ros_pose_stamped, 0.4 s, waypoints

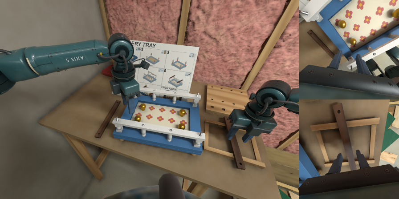R 426 -277 54, 1 0 -100, -9 -100 0, 42. L 446 131 148, -1 0 -100, -79 -61 1, 43. Base. Head 7 41. Camera 113 11 481, 75 10 -66, 13 -99 0
right_pose: {position: {x: 0.4259, y: -0.2772, z: 0.0542}, orientation: {x: -0.999, y: 0.044, z: -0.003, w: 0.002}}
right_gripper: {position: 0.0424}
left_pose: {position: {x: 0.4456, y: 0.1306, z: 0.1481}, orientation: {x: 0.898, y: -0.441, z: -0.005, w: 0.001}}
left_gripper: {position: 0.0430}
base: {forward: 0.0000, left: 0.0000, turn_left: 0.000}
head: {pan: 0.128, tilt: 0.720}

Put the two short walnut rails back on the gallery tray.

left_pose: {position: {x: 0.4963, y: 0.2214, z: 0.1002}, orientation: {x: 0.976, y: -0.216, z: -0.006, w: -0.003}}
head: {pan: 0.130, tilt: 0.720}
